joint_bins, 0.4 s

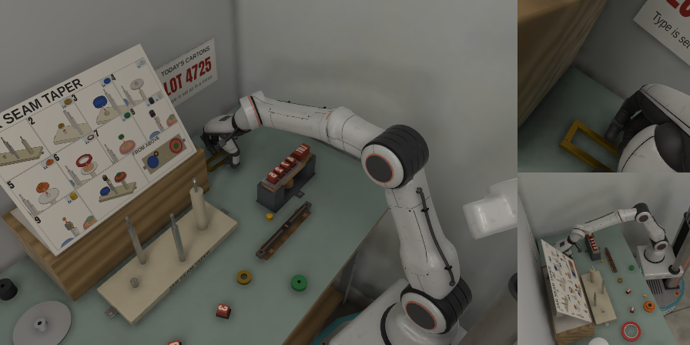R joints -4 25 85 -6 36 -14, 780 76 -2, 2 0 -100, 99 11 2, 24, tips 24 35 155, 24 98 157, 9 62 106, -14 57 94, -30 56 85. Torso joints 252. Camera -52 585 920, 55 -44 -71, -63 -78 -1

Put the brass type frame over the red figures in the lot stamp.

128 128 128 128 128 128 15 128 130 128 129 123 126 128 127 124 128 128 124 128 128 125 128
